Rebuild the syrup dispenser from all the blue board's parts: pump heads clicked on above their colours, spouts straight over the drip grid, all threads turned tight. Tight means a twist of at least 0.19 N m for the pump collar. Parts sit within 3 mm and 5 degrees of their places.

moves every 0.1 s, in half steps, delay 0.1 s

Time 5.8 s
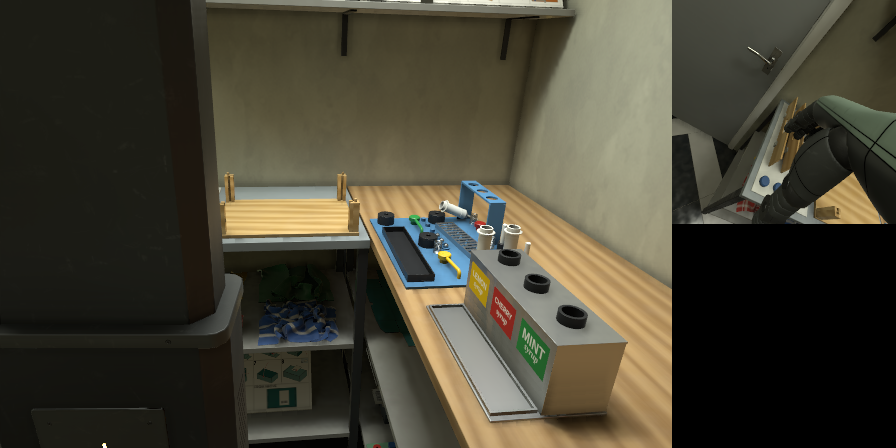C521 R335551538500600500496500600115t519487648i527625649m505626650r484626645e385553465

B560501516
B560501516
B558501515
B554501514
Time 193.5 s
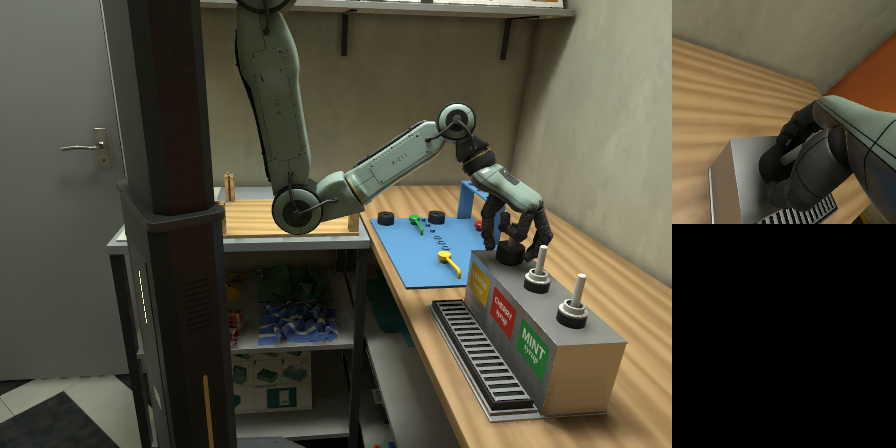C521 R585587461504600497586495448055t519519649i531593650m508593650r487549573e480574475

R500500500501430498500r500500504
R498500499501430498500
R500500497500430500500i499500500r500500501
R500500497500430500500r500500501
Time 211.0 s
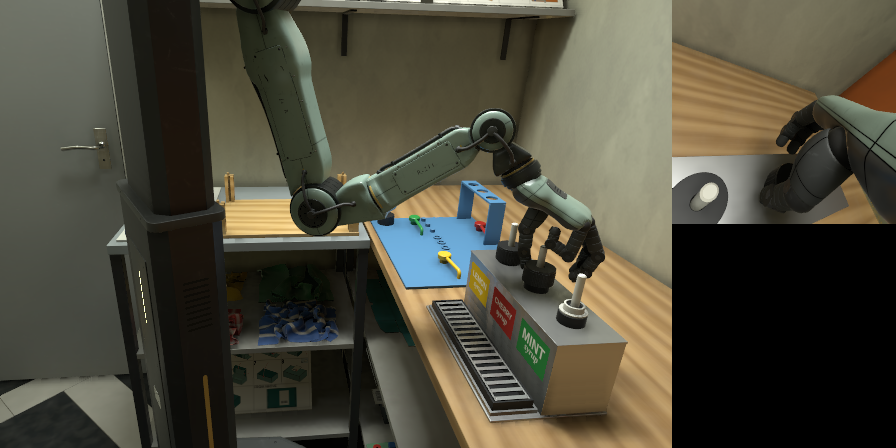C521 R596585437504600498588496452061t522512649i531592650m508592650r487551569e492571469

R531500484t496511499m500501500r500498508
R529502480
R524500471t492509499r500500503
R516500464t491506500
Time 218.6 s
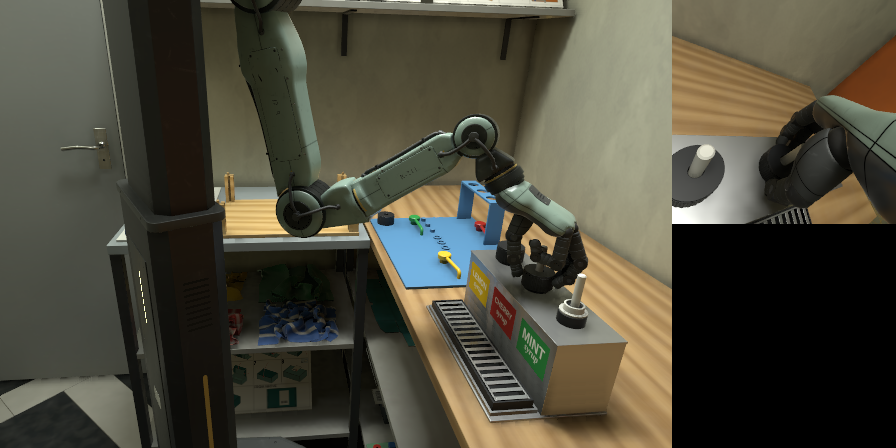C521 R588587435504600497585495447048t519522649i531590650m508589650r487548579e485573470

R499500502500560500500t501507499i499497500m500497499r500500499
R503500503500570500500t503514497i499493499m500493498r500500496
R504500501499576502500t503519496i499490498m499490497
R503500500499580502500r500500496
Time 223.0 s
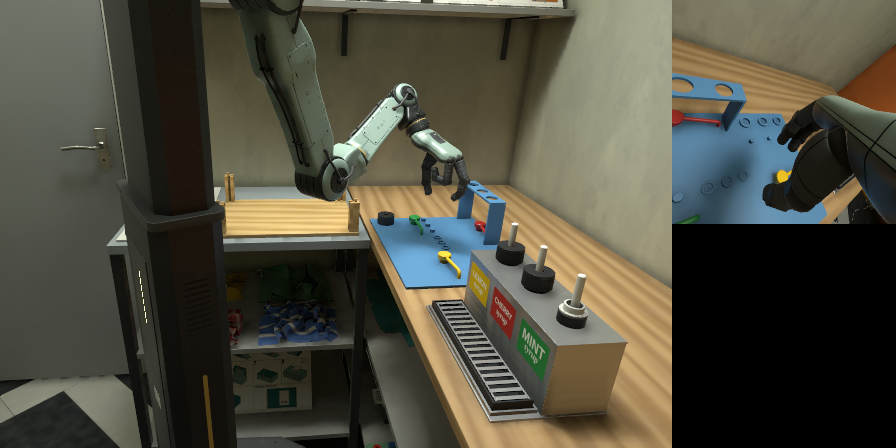C521 R569588550504600496578494438060t519516649i530596650m508596650r487548580e492567506

R447532583503490503500
R446532582503492503500
R444532581502492501500
R442534577503492500500
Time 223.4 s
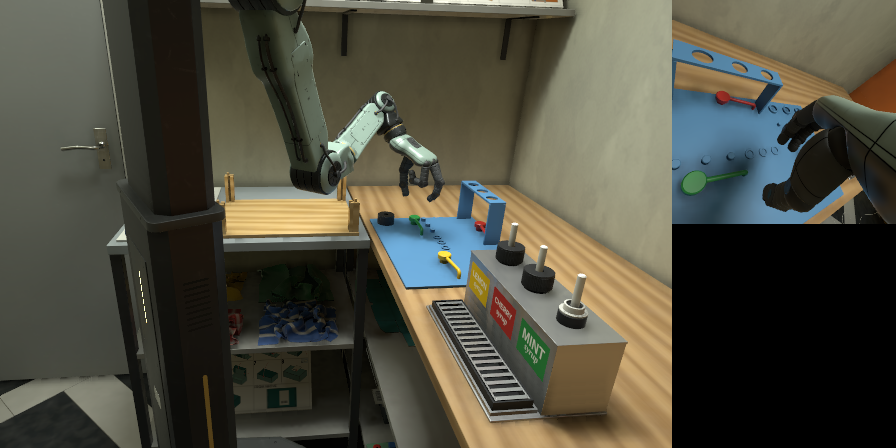C521 R557595569504600496582495443060t519516649i530596650m508596650r487548580e488565512

R441538576503492500500
R443538570502492501500
R449536559502494501500
R460536542502496501500
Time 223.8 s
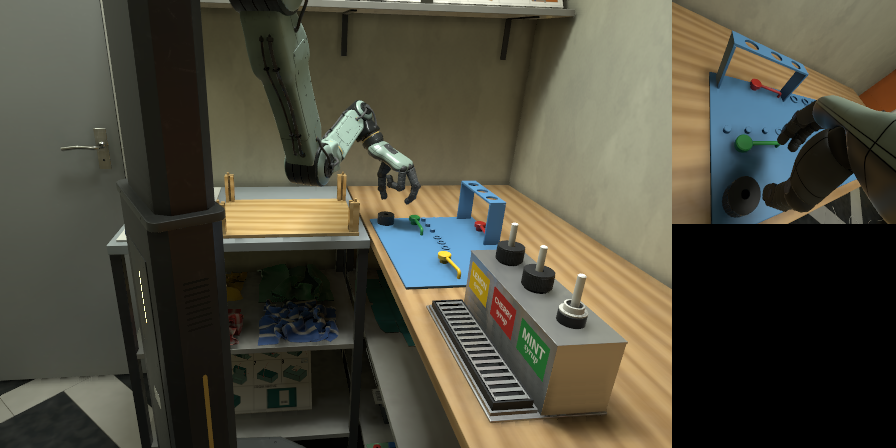C521 R544604585504600497585495448060t519516649i530596650m508596650r487548580e484563519

R474532528
R486520514502498501500
R495508503
hold
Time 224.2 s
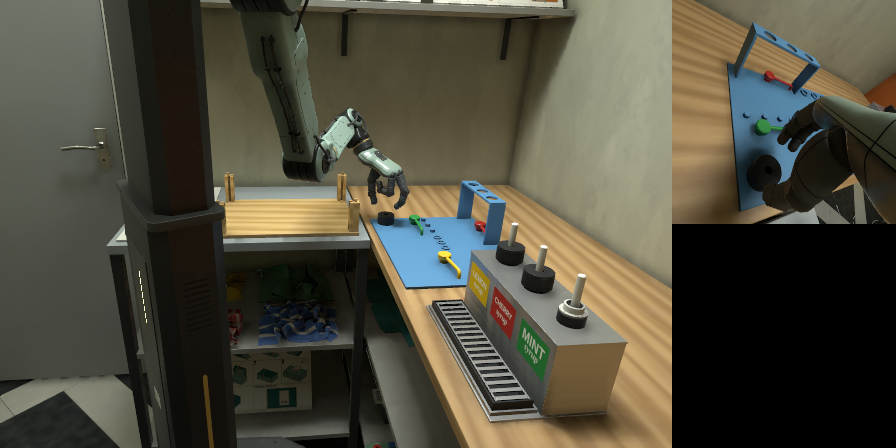C521 R539609591504600497586495449060t519516649i530596650m508596650r487548580e482562523

R501500498
hold
R502512501
R503530500
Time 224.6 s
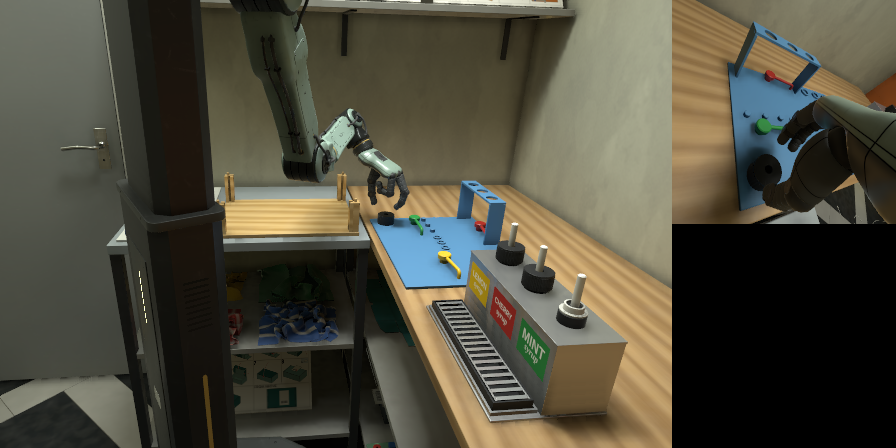C521 R539610591504600498586495450060t519516649i530596650m508596650r487548580e482562522

R503538500
R503538500
R502532501
R500524500
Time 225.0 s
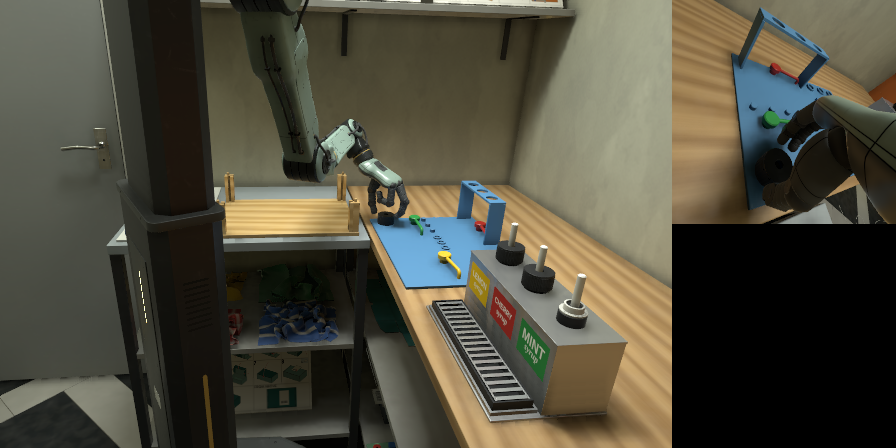C521 R540618591504600497586495449060t519516649i530596650m508596650r487548580e482562522

R500512500
R498504499
hold
hold
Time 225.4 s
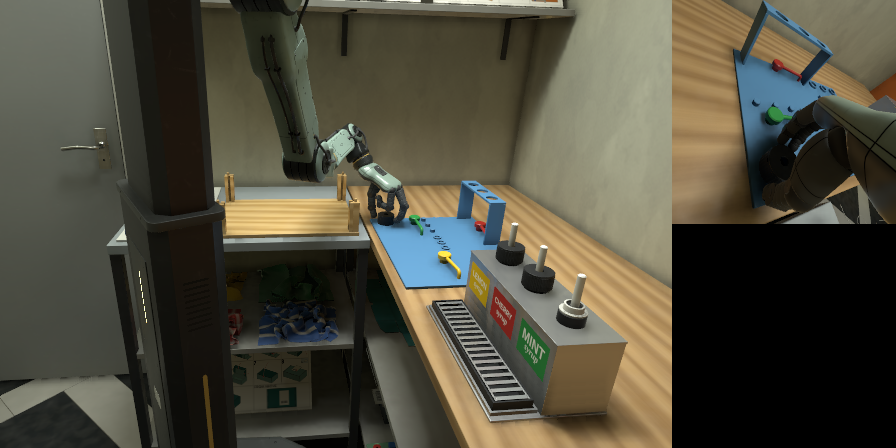C521 R540621591504600497586495450060t519516649i530596650m508596650r487548580e482562522

Rt500501500
Rt500504500i500496500m500496500
Rt500505500i500495500m500495500
Rt500505500i500495500
Rt500504500i500495500m500495500
Rt500504500i500495500m500495500
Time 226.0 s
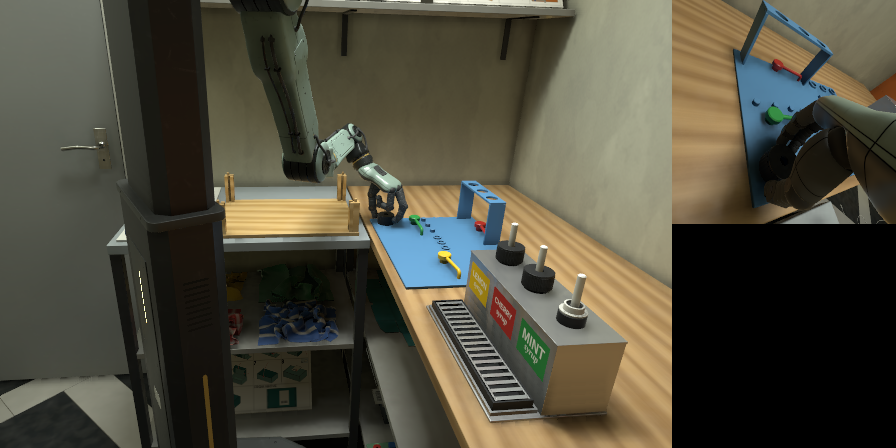C521 R540621591504600497586495450051t520521649i530591650m508591650r487548580e482562522

Ri500495500
Rt500499500i500499500m500501500
Rt500507499i500497499m500498499r500500499
Rt501515497i500494498m500494498r500500496
Rt502520496i499491498m500491498
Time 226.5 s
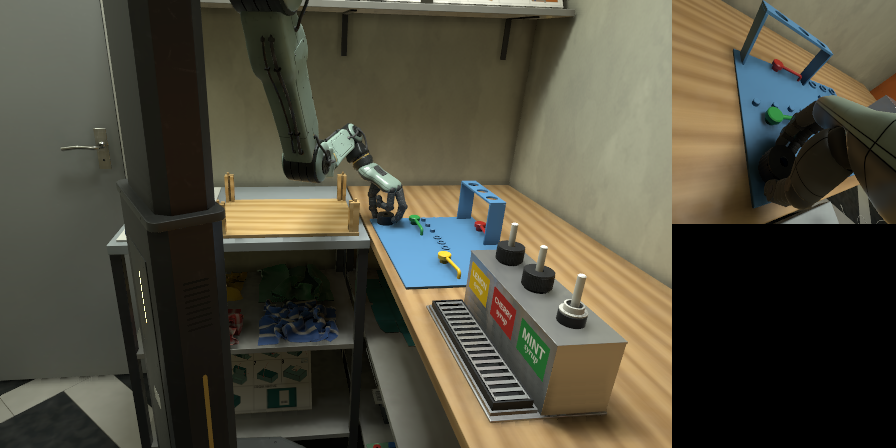C521 R540621591504600497586495450047t519522649i531588650m508589650r487548579e482562522

R500490500r500500496
R500474500t502518497i499490499m500491498r500500497
R503458490r500500497
R506446477r500501497
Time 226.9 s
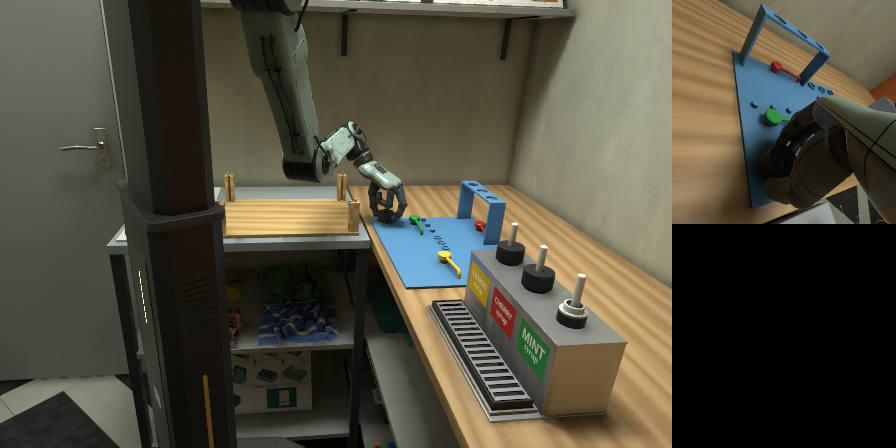C521 R540618591504600498586495449044t520524648i531587650m508588649r487548575e482562522

R513440456500496500500r500501497
R520440434500490500500
R523446418500486500500r500501497
R525450409498486499500
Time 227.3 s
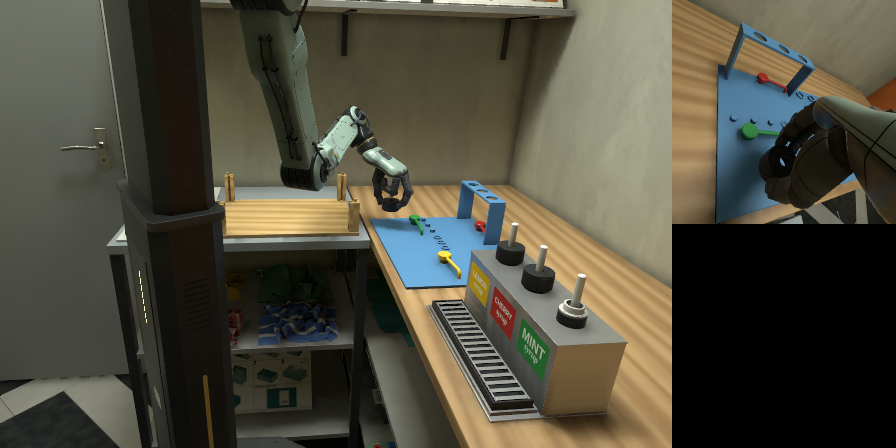C521 R542605582504600498588496453044t520524648i531587650m508587649r487549571e481566514

R526454405498486499500
R527458403497484500500r500501498
R529462402497482500500
R529464402498480499500
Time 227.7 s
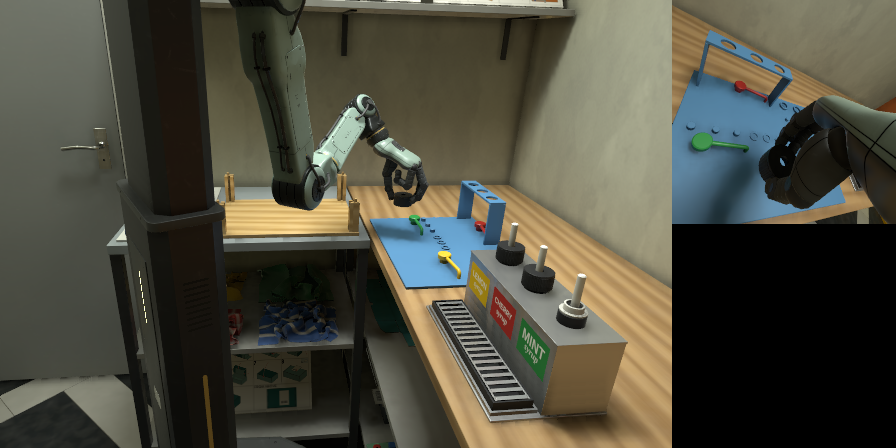C521 R548595561504600499593496464044t520524648i531587650m508587649r487550569e479571498

R527466401498480499500
R527468401498482499500
R526468402498482499500
R526470405498480499500
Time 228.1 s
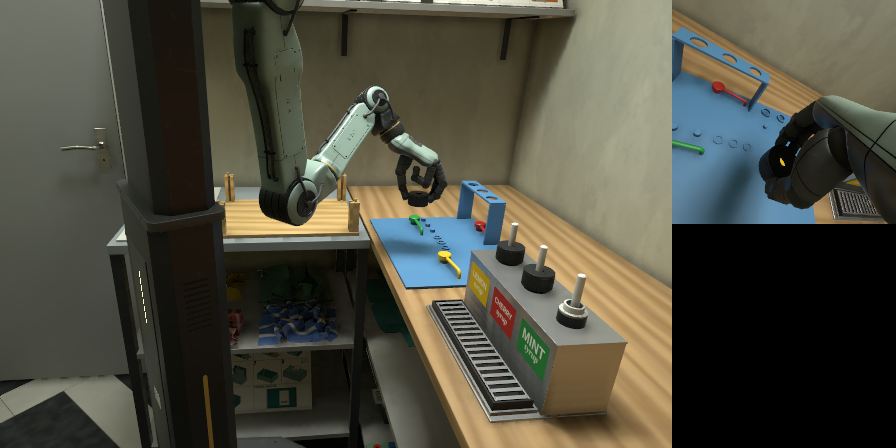C521 R555587539504600499598496478044t520524648i531587650m508587649r487551567e474574484

R526474408498480499500
R524476414498482499500
R522476420498482499500
R521480424498484499500
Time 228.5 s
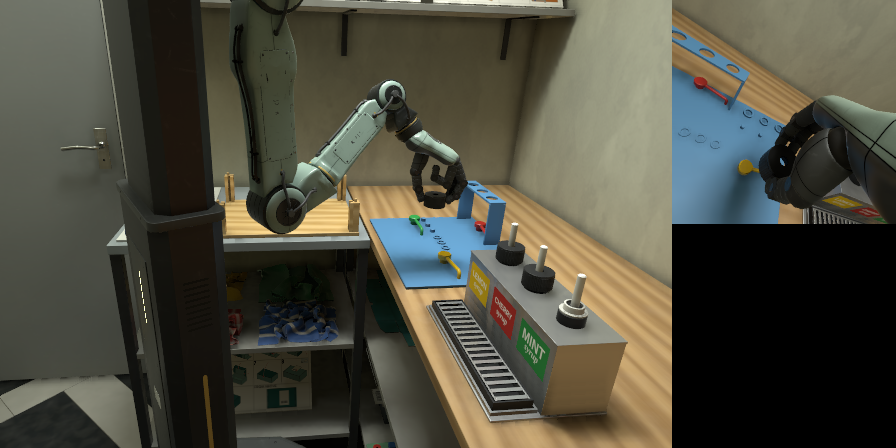C521 R560581519504600500600496494044t520524648i531587650m508587649r487551567e469575477

R521480424500484500500
R521480424500484500500
R522482425498484499500
R521482427498484499500
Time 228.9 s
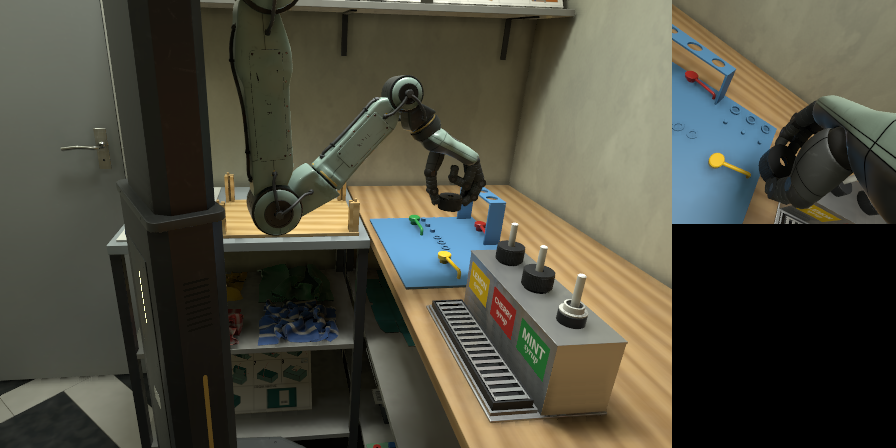C521 R565576501504600501600496507044t520524648i531587650m508587649r487551567e469575476

R521482424498484499500
R522482422498484499500
R522482422498484499500
R524482417499484502500
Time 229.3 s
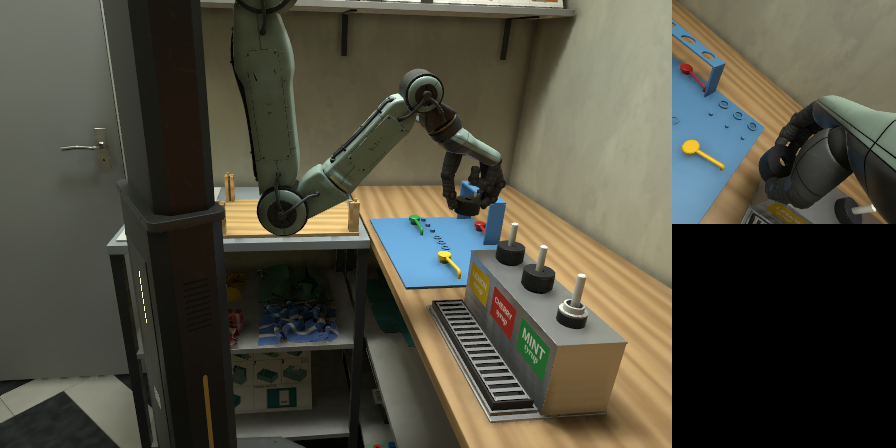C521 R570572485505600501598495520044t520524648i531587650m508587649r487551567e475574475

R525482409499482502500
R526482405500480500500
R527482401500480500500
R530482398499482502500
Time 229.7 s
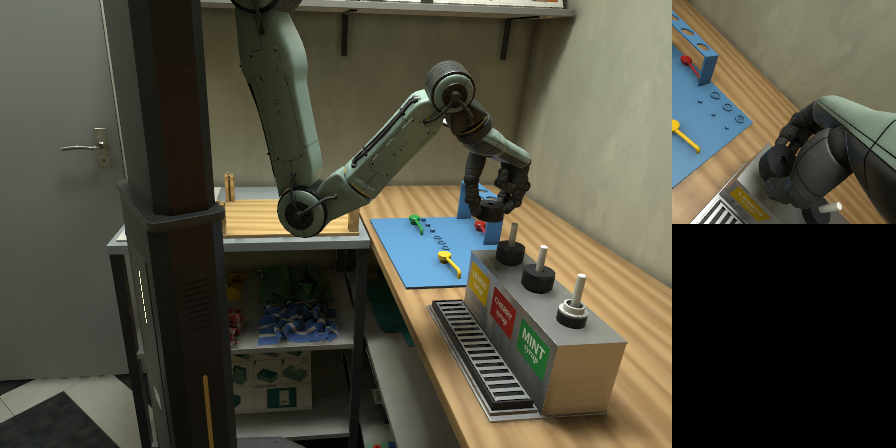C521 R575568465505600502594495535044t520524648i531587650m508587649r487551567e488572468

R530484398497482500500
R528486399497482500500
R528486399500484500500
R528488396500484500500
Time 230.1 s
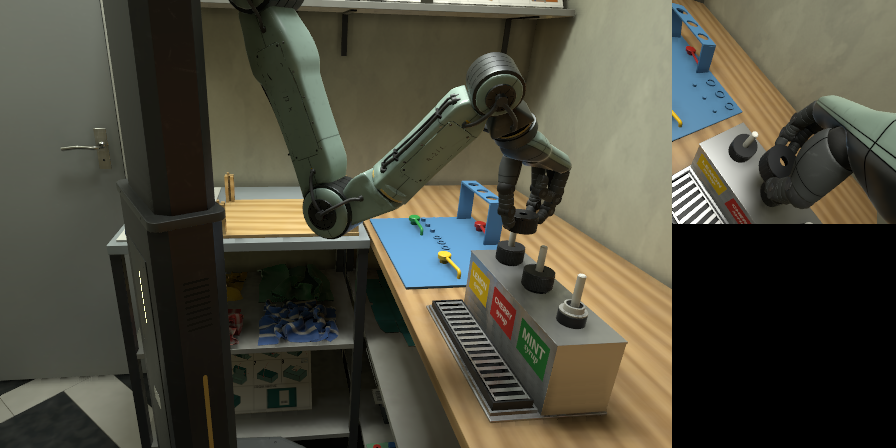C521 R582565442504600502587495548044t520524648i531587650m508587649r487551567e501567455

R528492396497484500500
R527496403497488500500
R524502414500490500500
R518510434498492499500
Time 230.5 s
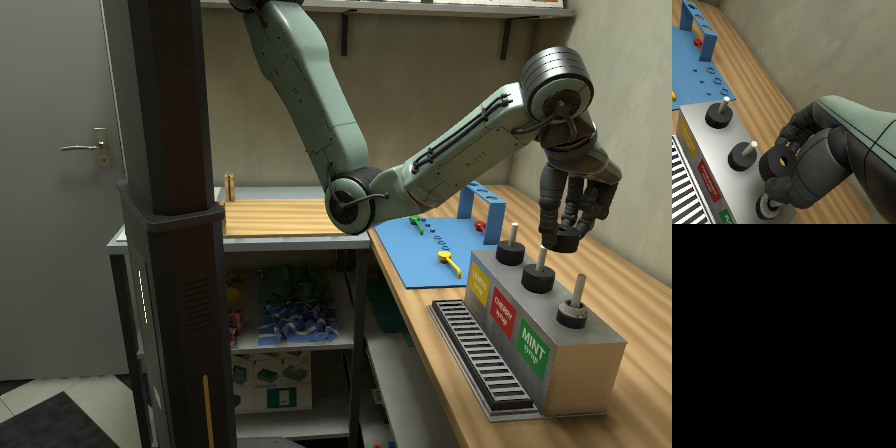C521 R588563419504600503581495558044t520524648i531587650m508587649r487551567e511558440

R513518459498494499500
R506514479
hold
R499502502t503519497i498490498r500501500
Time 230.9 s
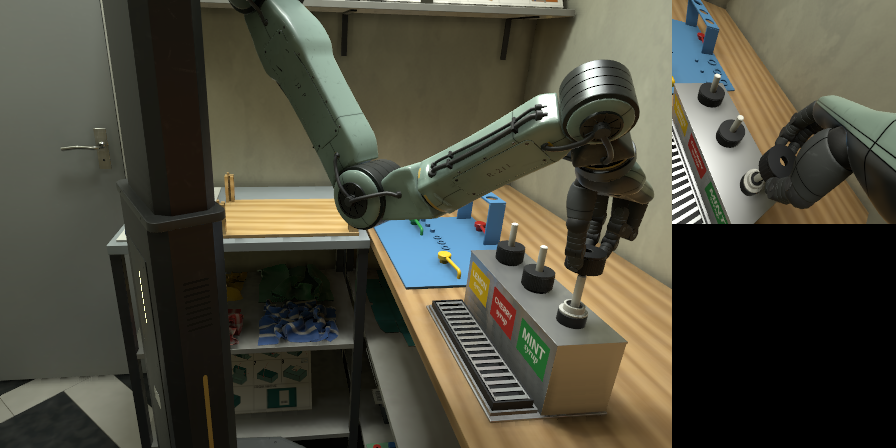C521 R591566409504600504578495562044t520524648i531587650m508587649r487551567e513553433

hold
hold
hold
R502520501499500502500
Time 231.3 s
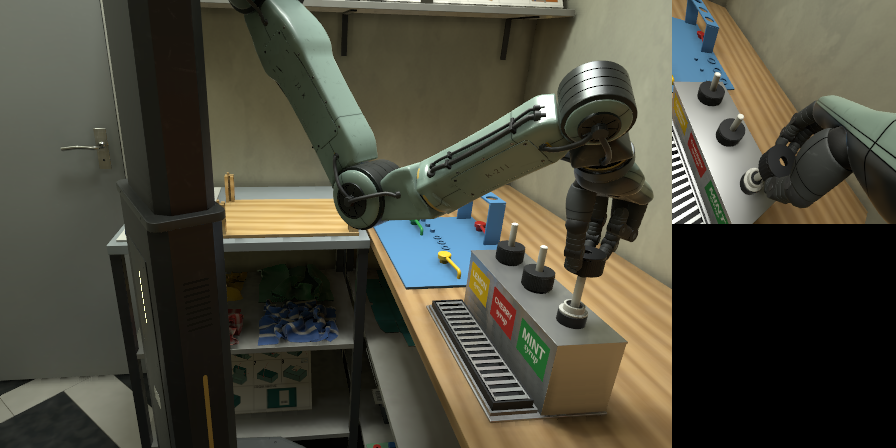C521 R591566409504600503578495562044t521524649i530587650m508587649r487552567e513553434

R504540501
R503540503499498502500
R502528501
R500522500500498500500
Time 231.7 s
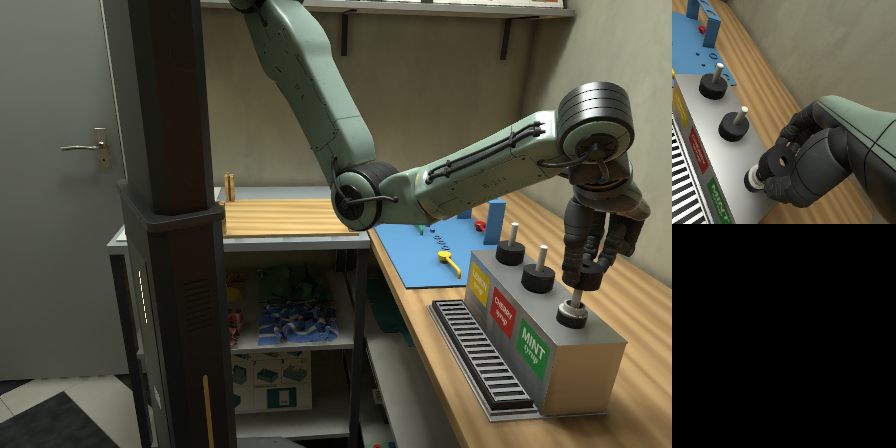C521 R591573409502600503578496563044t521524649i530587650m508587649r487552567e512555435

R498520499500492500500
R498526499500478500500t501519496
R500532500500468500500
R502530501500470500500
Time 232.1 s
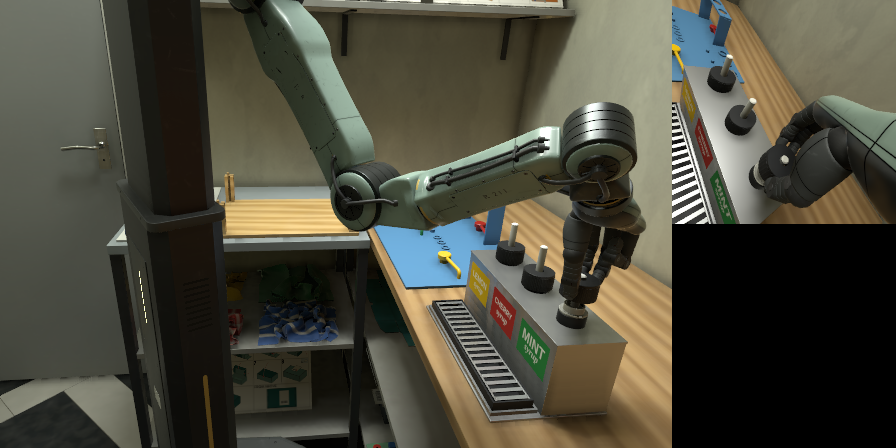C521 R591578409502600503572497569044t521524649i530587650m508587649r487552567e513554435

R500524500500478500500
R498520499500488500500
R498514499
hold
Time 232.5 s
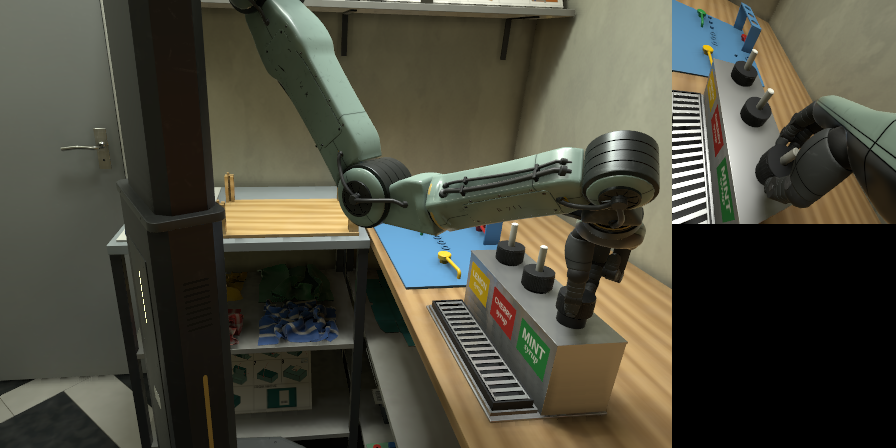C521 R592584409502600504559496581044t520524649i530587650m508587649r487552567e515552433

R500502500
hold
hold
R500500500500522500500
R499500502500546500500
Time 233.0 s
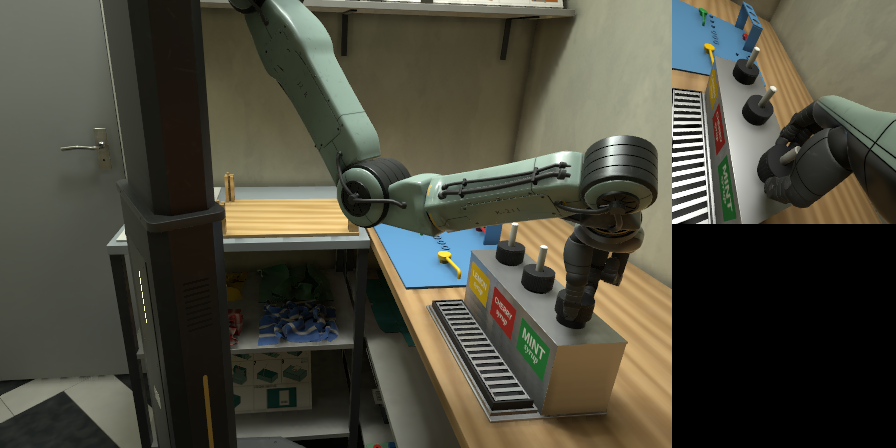C521 R591585409502600503559496581044t521524649i530587650m508587649r487552567e515552434

R497500500498564499500t500519496
R496502502498574499500
R497502503500578500500
R499502502500578500500
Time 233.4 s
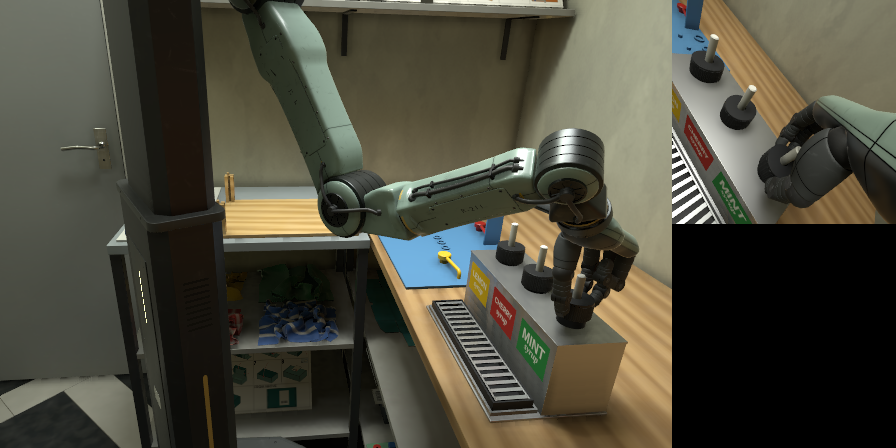C521 R591585409503600502588497547044t519524649i531587650m508587650r487552567e505561442

R499502502498578499500
R499500502498576499500
R499502502500574500500
R499502502500570500500
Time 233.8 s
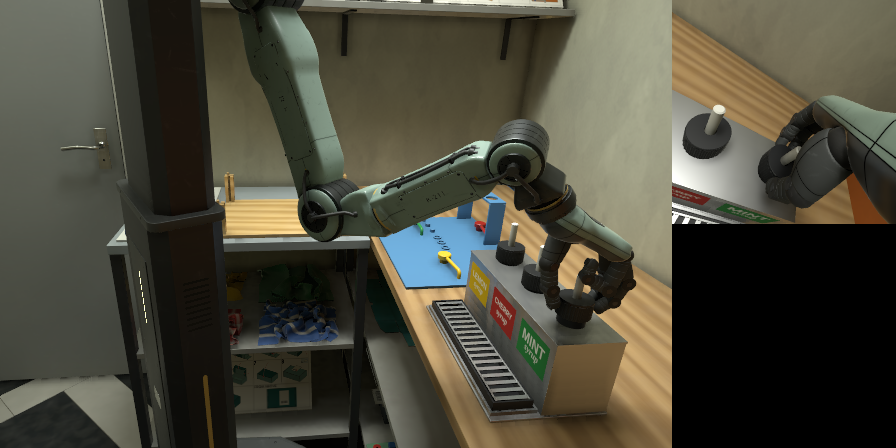C521 R591585409504600500599496489044t519525649i531587650m508588650r487552567e497568453

R500500500497556500500
R502500501497540500500
R500500500500522500500
R500500500
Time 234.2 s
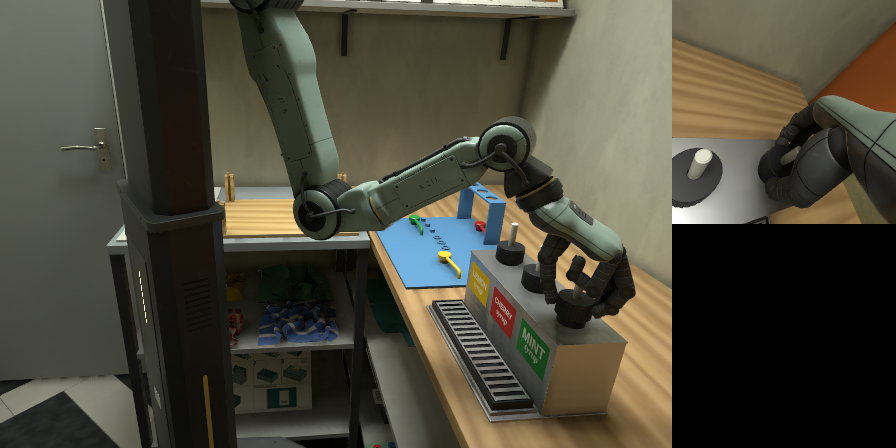C521 R591585409504600498585496448044t519524649i531587650m508587650r487552567e495569460

Rt503518496
hold
Rt503515497i499492498m500493498
Rt501506499i500497499m500497499
R503500500t499500500i500501500m500501500
R507500501t499500500
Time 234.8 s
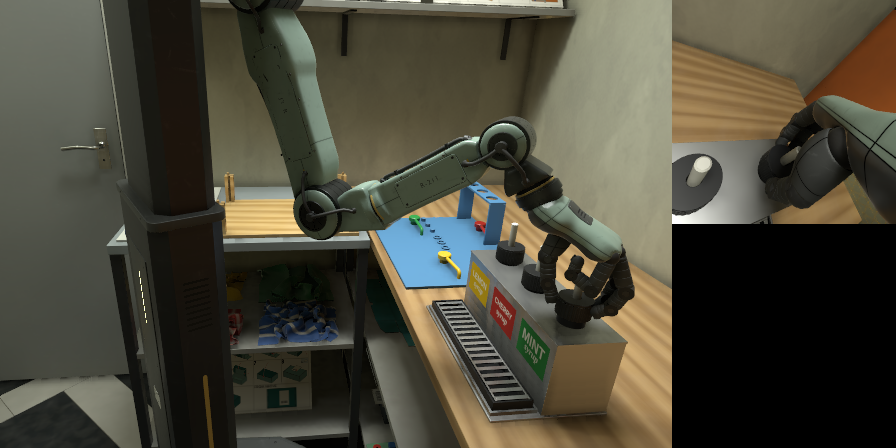C521 R591585409504600498584496445044t519524649i531587650m508587650r487552567e495569460

R514500501497500500500t499500500i500501500m500501500
R522500505t501500500i500502500m500502500
R528502507t502501500i500503500m500503500
R533502504t503500500i500506500m500505500r500499503
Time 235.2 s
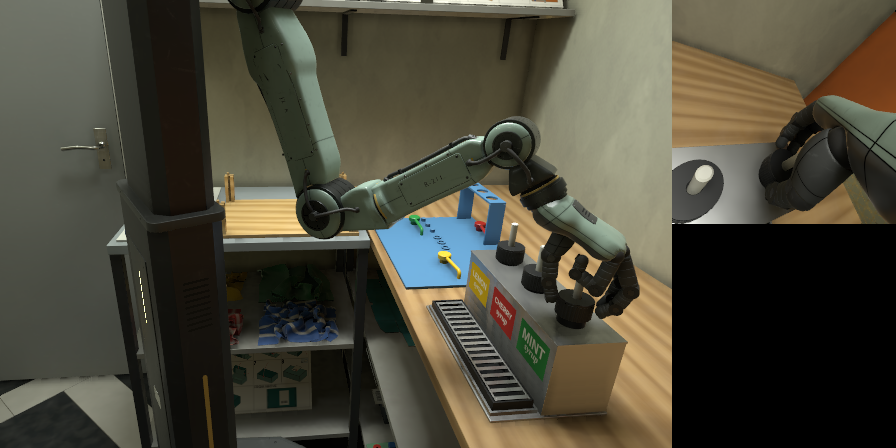C521 R593585410503600497584496445052t516517649i531588650m508589650r487552567e497569460

R534502499t503504499r500497507
R532502493t502507499i500503500r500497508
R530502488t500510499r500498508
R530500483t498512499r500500505
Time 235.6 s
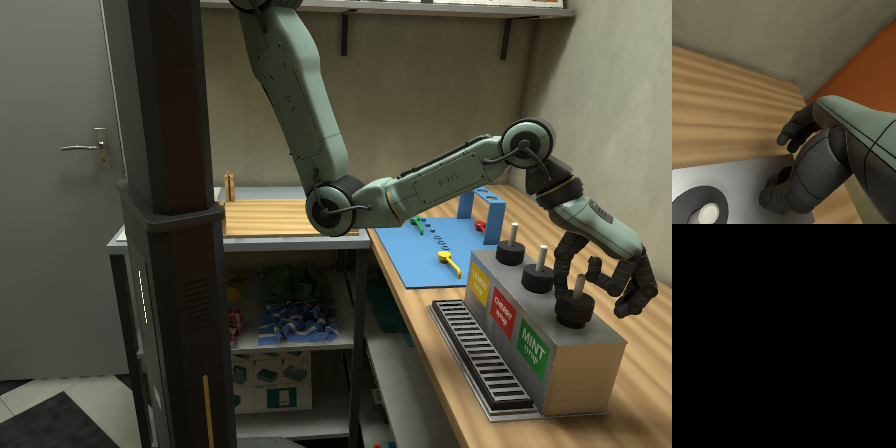C521 R600585410503600498584496445063t523511649i531594650m508593650r487549573e501567459

R527500476498500499500t495511500r500500504
R523500469t494509500
R516500464t493505500
R505502460t493502500
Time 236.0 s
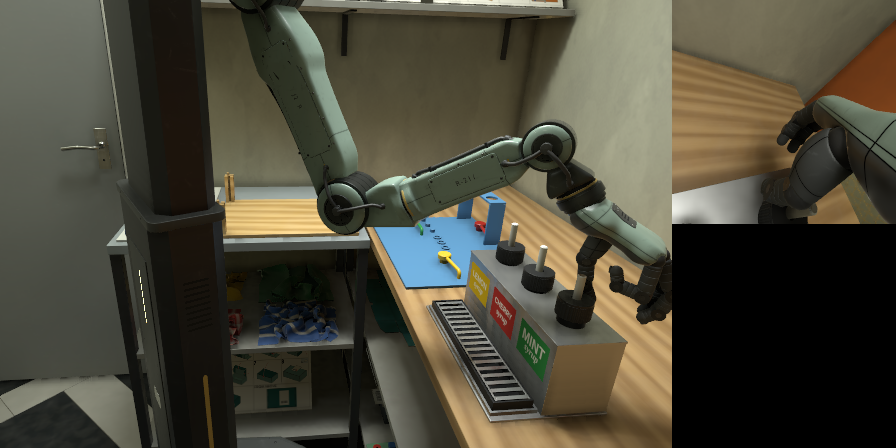C521 R606585406503600497583496445052t524523648i531594650m508594650r487548579e506565456

R492502460t495498500
R478502467t495496500
R468500473t498495500
R463502485t498493500
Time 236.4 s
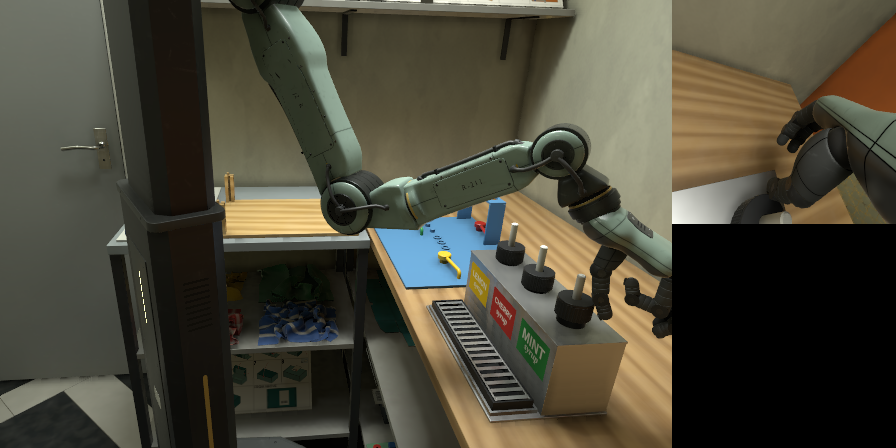C521 R606585398504600497583495445049t518526648i531594650m508594650r487548579e507563452

R461504497t499492500
R464502509t501491500
R468502517t503491501
R475502524t505492501
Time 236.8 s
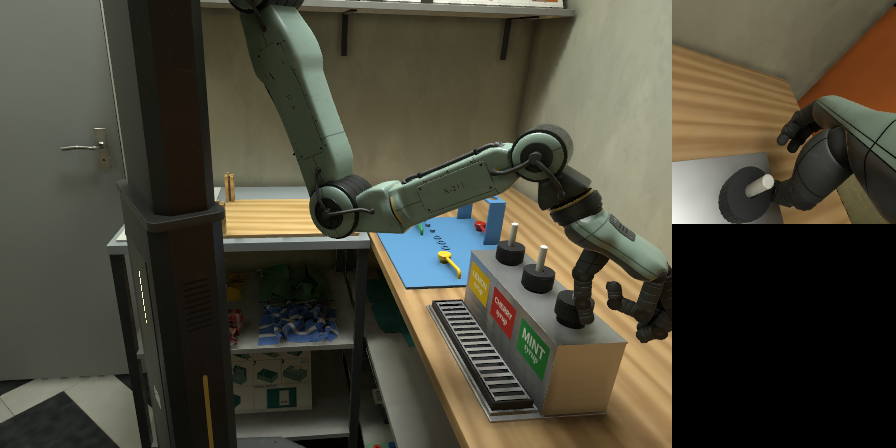C521 R598586396504600497584495445052t514522648i531594650m508594650r487548580e502566453

R480502528t506494501
R486502530t507496501
R493502533t508498501
R502502533t508500500
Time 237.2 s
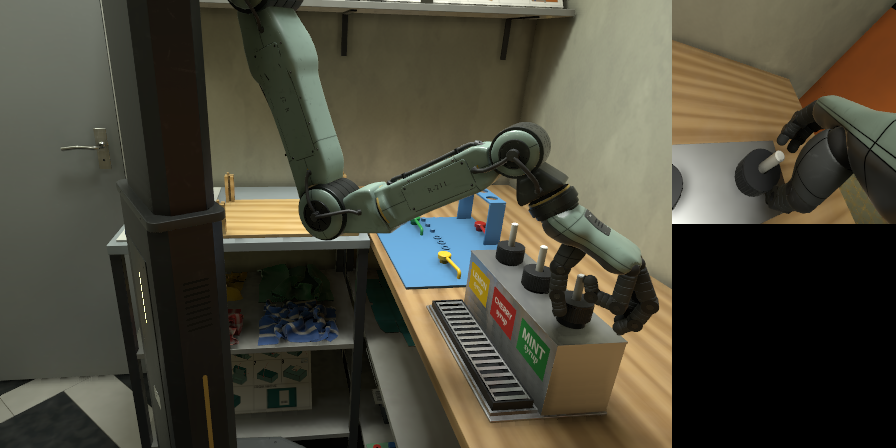C521 R593586401504600497584495446060t515514649i531594650m508594650r487548579e497568457

R510502532t508503500
R518502528t506505500
R523500522t505507500
R529500516t503508500
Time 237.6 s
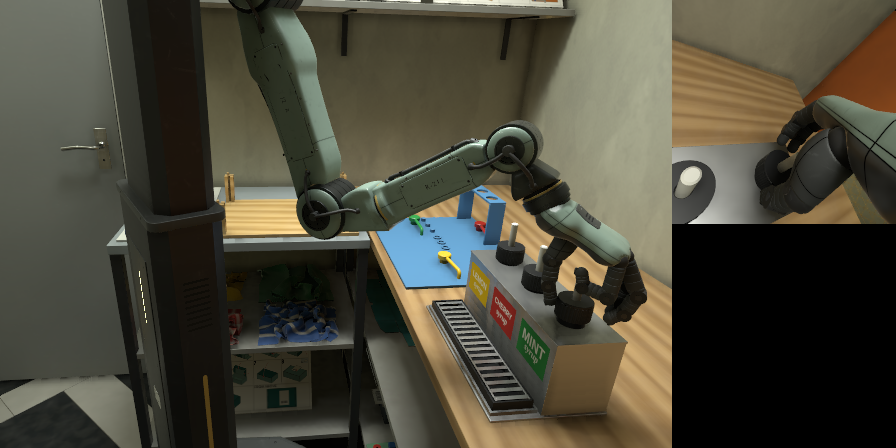C521 R593586407504600497584495446063t521511649i531594650m508594650r487548579e497569459

R532500508t501510500
R531500500t499510500
R530498491t498510499
R531498484t496510499
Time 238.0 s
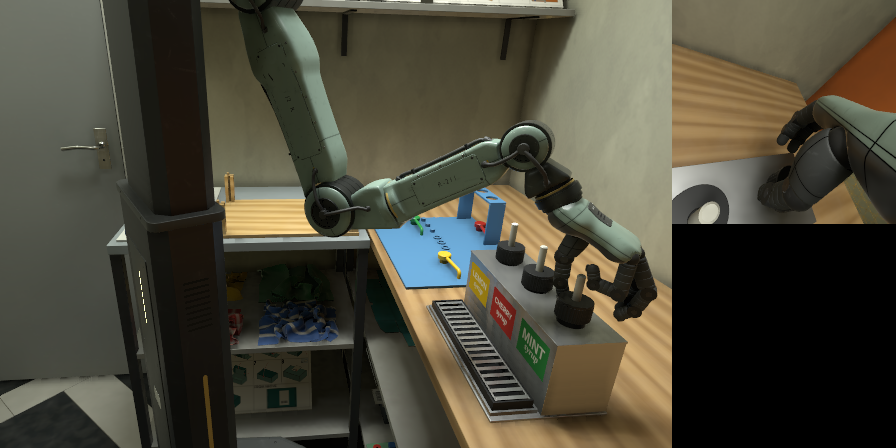C521 R600586410503600497584496445060t525514649i531594650m508594650r487548580e501567459

R529500477t494509499
R524500471t493507499
R516498464t492504499
R505498460t492501500
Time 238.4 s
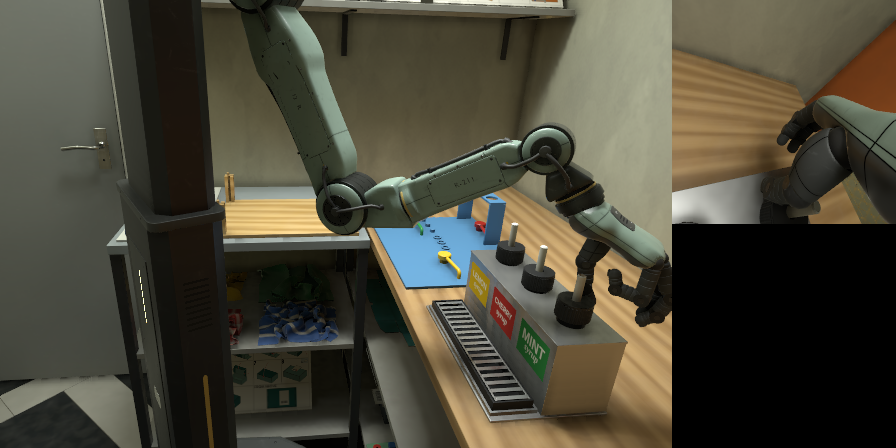C521 R606586406503600497583496445051t524524648i531594650m508594650r487548580e506565456

R493500458t493498500
R479500465t494495500
R470502473t496493500
R465502486t498493501
